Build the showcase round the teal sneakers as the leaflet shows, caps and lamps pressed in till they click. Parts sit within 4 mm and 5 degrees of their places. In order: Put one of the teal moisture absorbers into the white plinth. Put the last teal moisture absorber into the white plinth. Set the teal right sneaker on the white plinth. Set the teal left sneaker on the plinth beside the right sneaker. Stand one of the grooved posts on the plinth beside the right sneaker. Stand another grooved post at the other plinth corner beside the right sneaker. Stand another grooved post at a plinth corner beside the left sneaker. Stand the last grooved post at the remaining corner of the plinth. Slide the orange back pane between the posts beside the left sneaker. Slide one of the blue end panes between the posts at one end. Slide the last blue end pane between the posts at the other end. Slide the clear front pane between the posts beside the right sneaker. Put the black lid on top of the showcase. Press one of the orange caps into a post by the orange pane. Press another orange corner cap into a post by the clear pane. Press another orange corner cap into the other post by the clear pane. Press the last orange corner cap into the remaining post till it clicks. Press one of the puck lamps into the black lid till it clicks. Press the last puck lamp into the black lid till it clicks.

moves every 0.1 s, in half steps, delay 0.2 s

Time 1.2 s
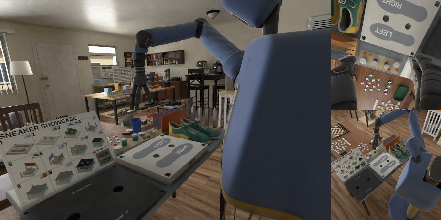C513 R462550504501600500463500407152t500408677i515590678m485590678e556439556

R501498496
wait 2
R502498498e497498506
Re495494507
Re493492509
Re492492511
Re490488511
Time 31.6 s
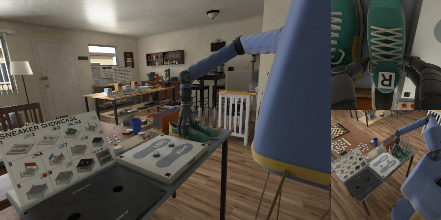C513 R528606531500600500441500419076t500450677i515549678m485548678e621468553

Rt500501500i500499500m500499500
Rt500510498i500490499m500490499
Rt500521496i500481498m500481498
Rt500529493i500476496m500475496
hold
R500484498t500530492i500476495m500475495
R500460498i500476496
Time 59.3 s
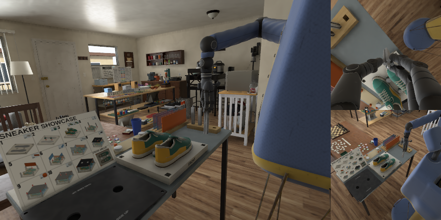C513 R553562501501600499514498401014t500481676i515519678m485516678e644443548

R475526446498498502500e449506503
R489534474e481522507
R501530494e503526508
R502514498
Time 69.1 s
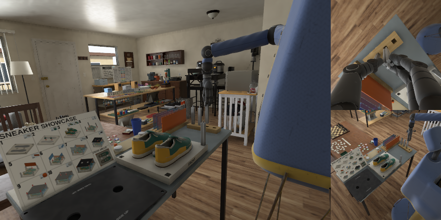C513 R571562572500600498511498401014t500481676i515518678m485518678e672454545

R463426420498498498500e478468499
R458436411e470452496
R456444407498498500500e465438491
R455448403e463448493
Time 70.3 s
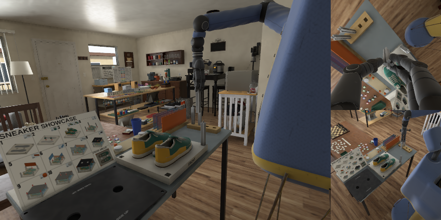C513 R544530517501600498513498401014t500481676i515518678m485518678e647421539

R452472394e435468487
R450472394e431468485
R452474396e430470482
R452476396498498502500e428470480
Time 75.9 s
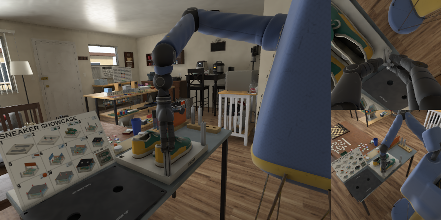C513 R496578420501600496517495402014t500481676i515518677m485518678e537438508

Rt500509497i500493498m500492497
Rt500503499i500498499m500497499
Rt500499500i500501500m500501500
Rt500498500i500502500m500502500
Rt500497500i500503500m500503500
Rt500496500i500504500m500504500
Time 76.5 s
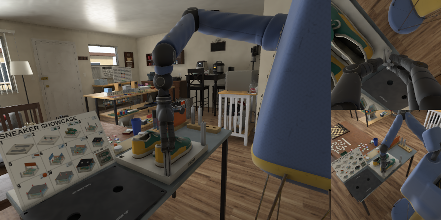C513 R496579420501600496517495402017t500480676i515520678m485520678e537438508

Rt500487500i500513500m500513500
hold
Rt500491500
Rt500496500
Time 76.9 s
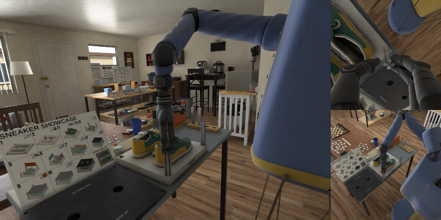C513 R496579420501600496517495402038t500469676i515530678m485530678e537438508

R500494498
R500474498e512480502
R502450500e522462503
R508434513e540452516
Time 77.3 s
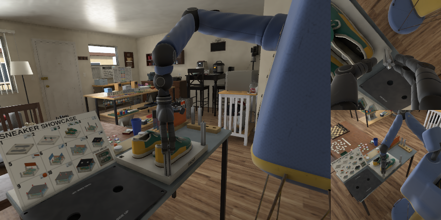C513 R496577420501600495517495402045t500465676i515533678m485533678e537437508

R516432532e557454528
R526440560e578460547
R533452583e595470559
R538466594500502500500e600482564
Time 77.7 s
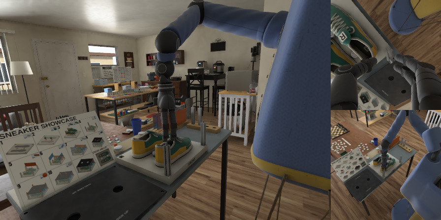C513 R499564428500600496517496402045t500465676i515533678m485533678e549426513

R539474598e601488560
R539478600e603492557
R539482598502500498500e602498552
R541484598502502498500e602502548
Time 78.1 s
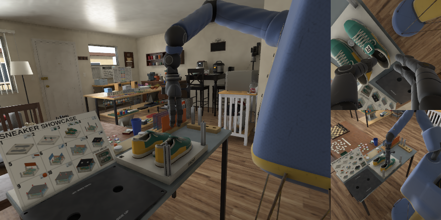C513 R507558449500600495516495401045t500465676i515533678m485533678e571423526

R539488598e599504544
R539490600e599508540
R539490600e598510534
R541492598502502498500e595512529
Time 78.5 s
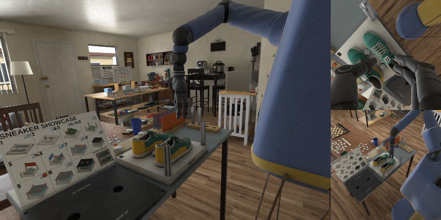C513 R516555471500600495515495401045t500465676i515533678m485533678e594423536

R541492600e593514527
R539494600e590518524
R541496600504502501500e588518520
R541496600e585518516
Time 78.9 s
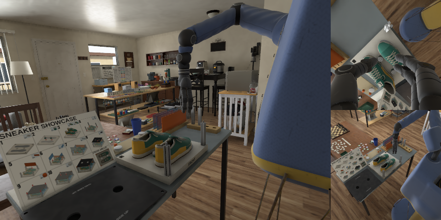C513 R525555493500600495515495401046t500465676i515533678m485533678e614426541

R541496600e575518510
R539498600e573522510
R539498598e566520507
R539500600502502498500e562520506
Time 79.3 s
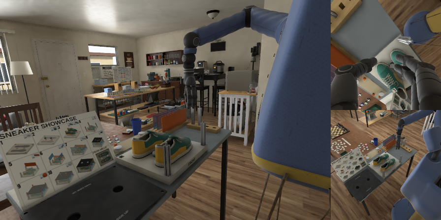C513 R533555515500600496514496401046t500465676i515533678m485533678e632430544

R538500602e556522506
R541500600e552522503
R541500600504502499500e546518502
R539502600e542516502
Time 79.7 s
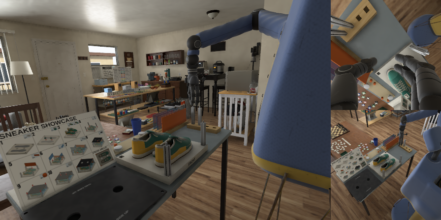C513 R542555537500600495513495401046t500465676i515533678m485533678e645434545

R539504600e534518503
R537506598e528522504
R539506600504502501500e522520503
R537508598e521532507
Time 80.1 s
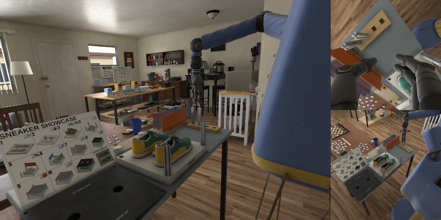C513 R551557559500600496512496401046t500465676i515533678m485533678e653437545

R537510596e519544511
R533518581
R524522562
R512528532
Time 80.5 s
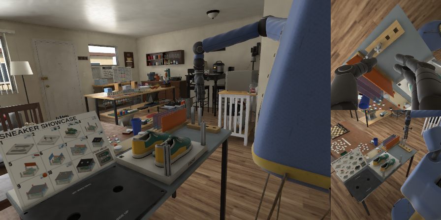C513 R559560580500600496512496401046t500465676i515533678m485533678e657444547

R503530508
R501520496
R501506496
R501498496502502500500
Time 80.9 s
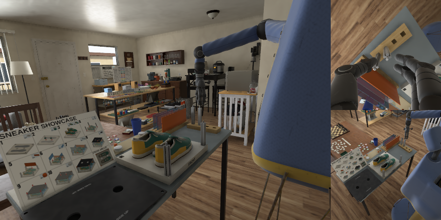C513 R560566584500600497512497401046t500465676i515533678m485533678e657447547

hold
R499498496
R498498498
hold
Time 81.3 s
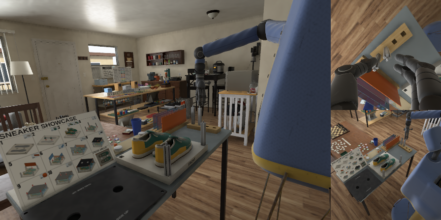C513 R560567584500600498511498401046t500465676i515533678m485533678e657447547

hold
hold
hold
R501496496
R501494496
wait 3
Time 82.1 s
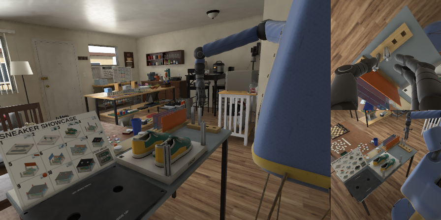C513 R560567584500600498511498401046t500465676i515533678m485533678e657447547

R501516496t500504500i500495500m500495500
R501536496500500498500e490538511
R501542496t500504500m500495500
R500534498t500501500i500499500m500499500
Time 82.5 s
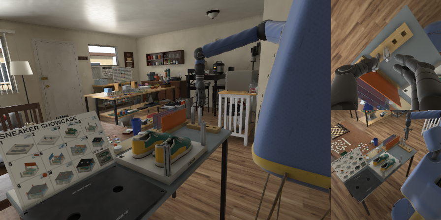C513 R560571584501600498511497401040t500468676i515530678m485530678e656450548

R501528496t500505499i500496499m500496499
R501522496t500501500i500499500m500498500
R499512496t500506499i500495499m500495499
Rt500501500i500499500m500499500
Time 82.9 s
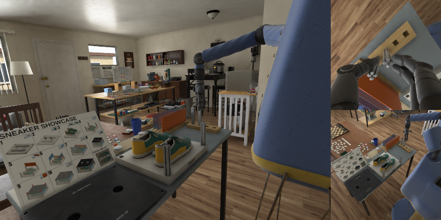C513 R560578584501600497511497401033t500471676i515527677m485526678e655454549

Rt500499501i500501501m500502501
Ri500502501m500503501
Rt500502501i500497501m500497501
Rt500505500i500495500m500495500
Ri500495500m500494500
Rt500505500i500494500m500494500
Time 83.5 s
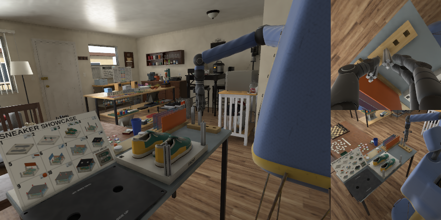C513 R560579584501600498511498401030t500473677i515526678m485525679e655455549

Rt500505500i500495500m500494500
Rt500505500i500495500m500494500
Rt500501500i500494500m500494500
Rt500502499i500498499m500497499
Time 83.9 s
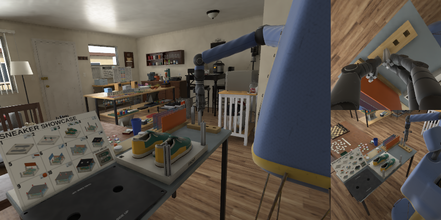C513 R560579584501600498511498401017t500479677i515519679m485518679e655455549

Rt500508497i500495498m500494497
Rt500514495i500492497m500491496
R500494498t500515494i500491496m500490495
R500476498i500490496m500489496
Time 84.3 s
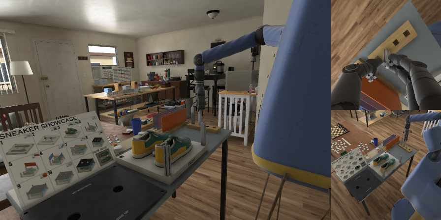C513 R560579584501600498511497401015t500480677i515517678m485517678e655455549

R499456496t500514495
R488448486500498500500
R471452476m500488496
R445460460e455476502
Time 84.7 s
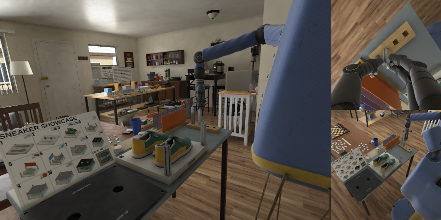C513 R559572583501600498511498401014t500481676i515517678m485517678e656452549

R424468447e437476503
R417476442500498500500e431478503
R415480440
R414482438498498500500
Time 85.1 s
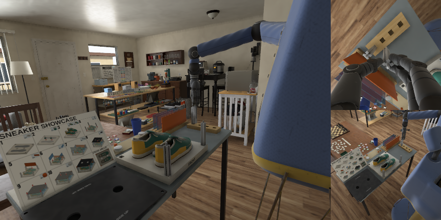C513 R545566574501600498512498401014t500481676i515517678m485517678e645447549

R414484438
R414486438e422490497
R414488438500498502500e422490495
R412488437e418492493
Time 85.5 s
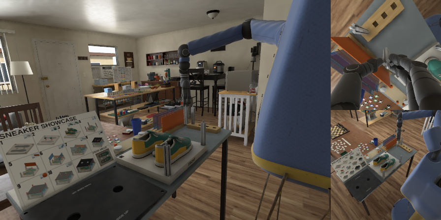C513 R524563560501600497513497401014t500481676i515517678m485517678e628444549

R412490437e417496491
R414494438500498502500e417498489
R416496438e415502486
R415498440500498500500e415504484
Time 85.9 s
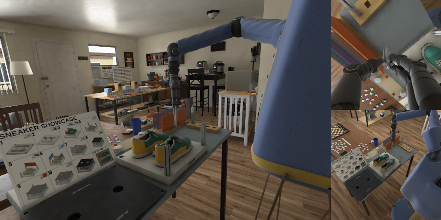C513 R507562549501600497514497401014t500481676i515517678m485517678e610441547

R415502440500498500500e414508482
R430512450e428512484
R451520463
R476528481
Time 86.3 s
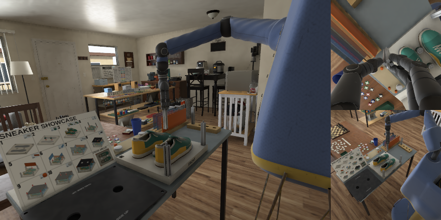C513 R489564536502600497516497401014t500481676i515517678m485517678e592442543

R493532491
R502522498
hold
R501498496
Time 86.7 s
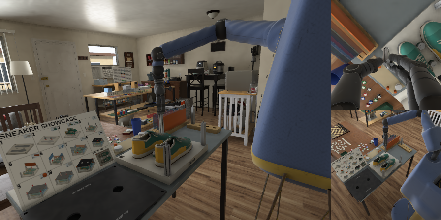C513 R487570535501600497515497401014t500481676i515517678m485517678e588445542

hold
hold
hold
hold
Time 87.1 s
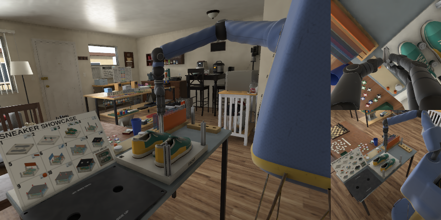C513 R487570535501600497516497401014t500481676i515517678m485517678e588445543

hold
R503504494500498500500
R503512494
R503516494
R501514496
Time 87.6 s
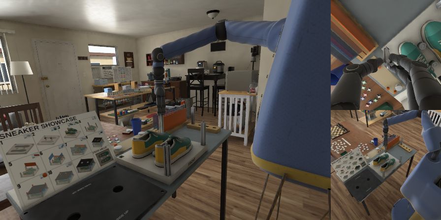C513 R487571535501600497516497401014t500481676i515517678m485517678e588446543

hold
R500500498
hold
hold
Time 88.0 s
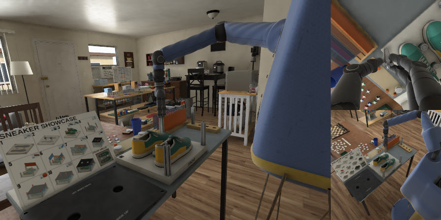C513 R487574535501600497516497401014t500481676i515517678m485517678e588448543

hold
R501506496
R501516496
R500522498
R500518498
R501510496
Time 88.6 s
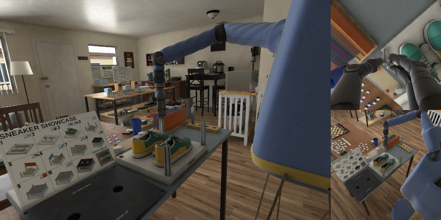C513 R487578535501600497516497401014t500481676i515517678m485517678e588450543

hold
hold
hold
Rt500510496i500493498m500491497
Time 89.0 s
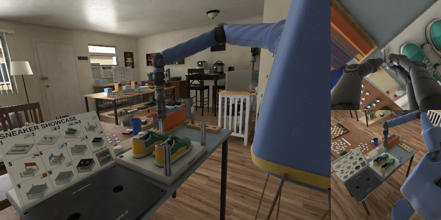C513 R487579534501600497516497401014t500481676i515517678m485517678e587451544

Rt500503499i500497499m500497499
Rt500499500i500501500m500501500
Rt500498500i500502500m500502500
Rt500497500i500503500m500503500
Rt500496500i500504500m500504500
Rt500488500i500513500m500514500
Rt500488500i500513500m500514500
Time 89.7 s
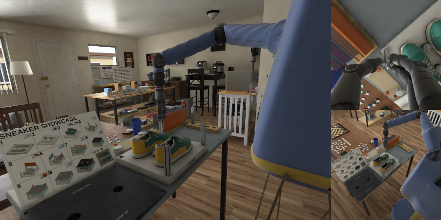C513 R487579535501600497516497401020t500477677i515520678m485520678e587451544

Rm500510500
hold
hold
hold
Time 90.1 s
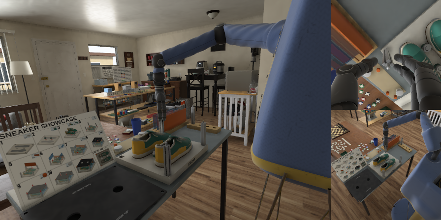C513 R487579535501600497516497401045t500465677i515533678m485533679e587451544

R500494498
R500472498e501484496
R502446498
R515430510
R533428527
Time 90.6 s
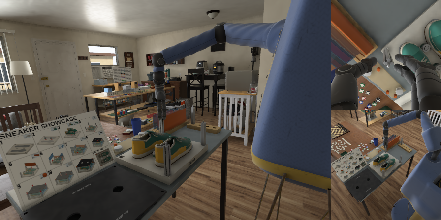C513 R488574535501600497516497401046t500465677i515533678m485533679e589447543

R554438550500502500500
R570454566e573484514
R581468574500502500500e577490515
R580472576500502500500e577492513
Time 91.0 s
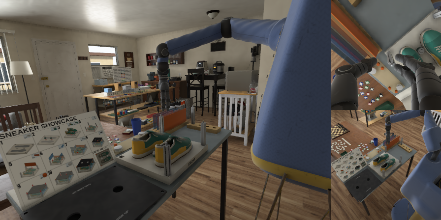C513 R498562545500600497516497401046t500465677i515533678m485533679e602442545

R583480574e573502512
R581484574500502498500e567504509
R580488576e564506507
R580490578502502498500e564508507
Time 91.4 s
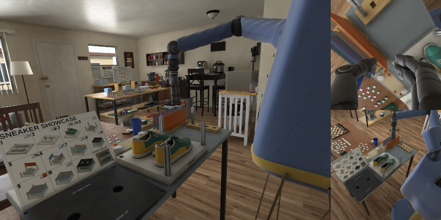C513 R515558561500600497514497401046t500465677i515533678m485533679e619440547

R584496576502504500500e562512506
R584498576e558510504
R582502578
R579506573502502498500
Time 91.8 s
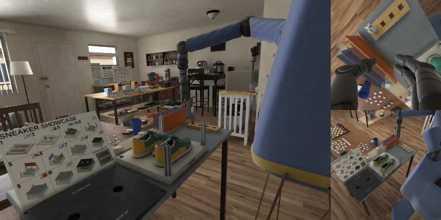C513 R533557578500600497512497401046t500465677i515533678m485533679e634442548

R568516564
R552524546
R527532524
R509534505
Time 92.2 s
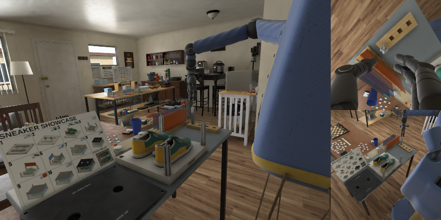C513 R547561592500600497512497401046t500465677i515533678m485533679e643446549

R501522496
R499506496
hold
hold
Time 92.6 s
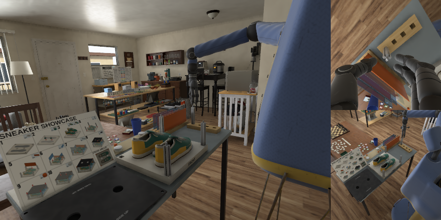C513 R549566594500600497512497401046t500465677i515533678m485533679e643448550

hold
R500498498
hold
hold
hold
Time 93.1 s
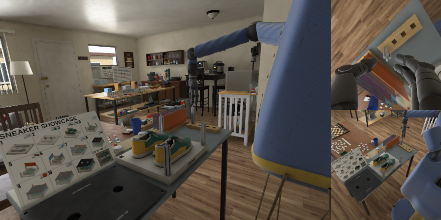C513 R549567594500600498512498401046t500465677i515533678m485533679e643448550

R501516496t500505500i500495500m500494499e490506503
R500536498
R500542498t500505500i500495500
R500536498t500503499
R500528498t500501500i500499500m500501500
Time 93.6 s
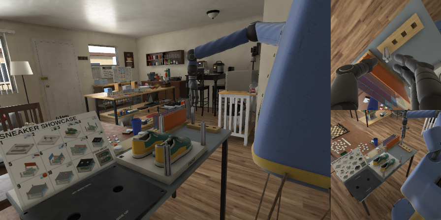C513 R548572594501600498512497401038t500469677i515530678m485529678e641450550

R503524496m500499500e497526506
R503512496e495524505
R501502496m500499500
hold
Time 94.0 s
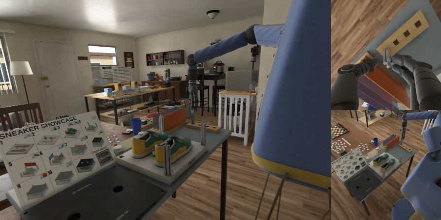C513 R549579594501600497511497401035t500471676i515528678m485528678e641454551

hold
Rt500504500i500496500m500497500
Rt500505500i500495500m500496500
Rt500505500i500495500m500496500
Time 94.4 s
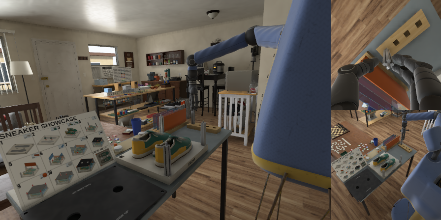C513 R548579594500600498512498401033t500471677i515527678m485527678e641454551

Rt500505500i500495500m500496500
Rt500505500i500495500m500496500
Rt500505500i500495500m500496500
Rt500505500i500495500m500496500
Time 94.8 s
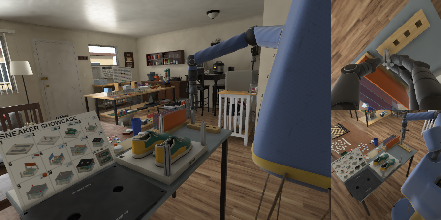C513 R549579594500600498512498401020t500479676i515520678m485521678e641454551

Rt500499500i500495500m500496500
Rt500503499i500498499m500499500
Rt500508497i500495498m500495498
Rt500514494i500492496m500493497
Rt500514494i500491496m500491496
